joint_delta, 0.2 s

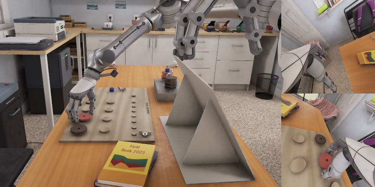R joints 79 46 -106 58 129 -24 -27, 809 -312 27, 0 0 -100, 82 57 0, 65, tips 12 10 134, 25 91 136, 7 92 136, -10 43 71. L joints 62 65 -31 120 65 -98 57, 638 285 388, 0 0 -100, -100 0 0, 104, tips 9 10 133, 25 -112 135, 6 -113 135, -11 -113 131. Torso joints 654. Base. Camera 864 626 453, -27 -90 -34, -96 28 2

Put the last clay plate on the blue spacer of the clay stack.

R501500499501500501501496t501504501i500499500m500496500r500500500 B500500500
